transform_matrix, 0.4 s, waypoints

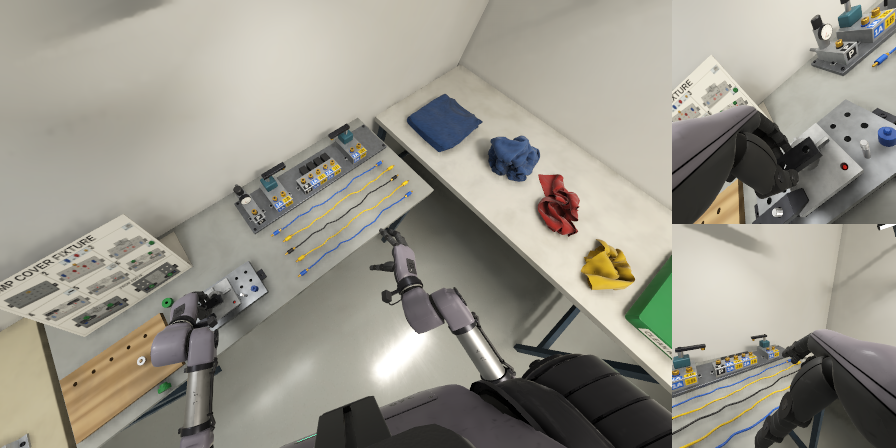R 342 -197 1090, 57 32 -75, 75 -57 33, 96, tips 15 -12 123, 26 105 124, 5 106 125, -16 106 122, -40 102 103. L 360 391 966, 0 0 -100, -97 -26 0, 22, tips 15 -27 124, 22 -64 125, 5 -64 125, -12 -43 56, -28 -40 51. Base. Camera 213 -17 1765, 35 -11 -93, -30 -95 0
right matrix: 0.328 0.750 0.574 0.342 0.755 -0.574 0.318 -0.197 0.568 0.329 -0.754 1.090; gripper: 0.096; thumb: 0.015 -0.012 0.123; index: 0.026 0.105 0.124; middle: 0.005 0.106 0.125; ring: -0.016 0.106 0.122; little: -0.040 0.102 0.103
left matrix: 0.258 -0.966 -0.001 0.360 -0.966 -0.258 0.000 0.391 0.000 0.001 -1.000 0.966; gripper: 0.022; thumb: 0.015 -0.027 0.124; index: 0.022 -0.064 0.125; middle: 0.005 -0.064 0.125; ring: -0.012 -0.043 0.056; little: -0.028 -0.040 0.051
base: 0.000 0.000 0.000

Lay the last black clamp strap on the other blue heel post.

right matrix: 0.327 0.751 0.574 0.342 0.754 -0.573 0.320 -0.197 0.569 0.328 -0.754 1.090
left matrix: 0.330 -0.944 0.000 0.371 -0.944 -0.330 0.000 0.297 0.000 0.000 -1.000 0.970; gripper: 0.008; thumb: 0.018 -0.051 0.116; index: 0.021 -0.052 0.121; middle: 0.005 -0.053 0.120; little: -0.028 -0.041 0.051
